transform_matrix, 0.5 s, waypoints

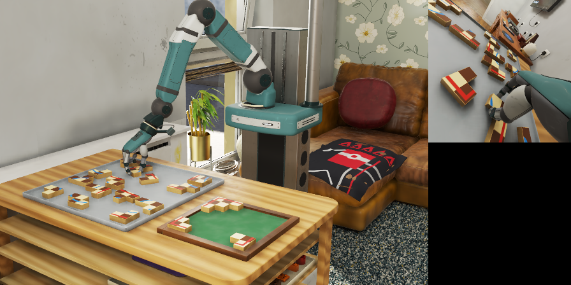R 528 -204 23, -1 -3 -100, 92 -39 0, 13, tips 15 27 124, 15 67 125, 7 43 68. Base. Camera 1786 1024 610, -79 -56 -27, -58 82 0
matrix: 0.386 0.922 -0.010 0.528 0.922 -0.386 -0.029 -0.204 -0.030 0.002 -1.000 0.023; gripper: 0.013; thumb: 0.015 0.027 0.124; index: 0.015 0.067 0.125; middle: 0.007 0.043 0.068
base: 0.000 0.000 0.000

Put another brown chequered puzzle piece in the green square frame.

matrix: 0.722 0.650 0.237 0.526 0.617 -0.760 0.203 -0.205 0.312 -0.001 -0.950 0.022; gripper: 0.000; thumb: 0.015 0.034 0.123; index: 0.016 0.060 0.124; middle: 0.007 0.044 0.064
